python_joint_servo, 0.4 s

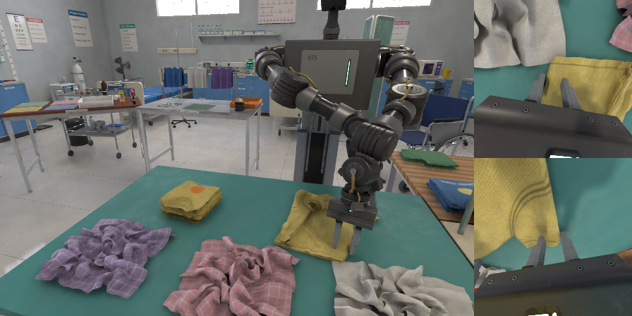R joints 80 -17 -115 68 -49 -11 -62, 499 168 801, 20 28 -94, -84 54 -2, 30. L joints 74 -3 -91 32 -63 -11 104, 690 72 800, 23 -7 -97, -31 -95 0, 32. Torso joints 751. Base. Camera 1306 -47 1277, -89 -25 -37, -27 96 0
right.servo_j([1.404, -0.296, -2.005, 1.193, -0.858, -0.195, -1.080])
right.gripper.move(0.030)
left.servo_j([1.299, -0.045, -1.595, 0.559, -1.096, -0.195, 1.813])
left.gripper.move(0.032)
torso.move(0.751)
base.move(0.000, 0.000, 0.000)

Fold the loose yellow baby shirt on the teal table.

right.servo_j([1.395, -0.300, -2.011, 1.177, -0.851, -0.193, -1.088])
right.gripper.move(0.027)
left.servo_j([1.292, -0.062, -1.604, 0.517, -1.082, -0.180, 1.792])
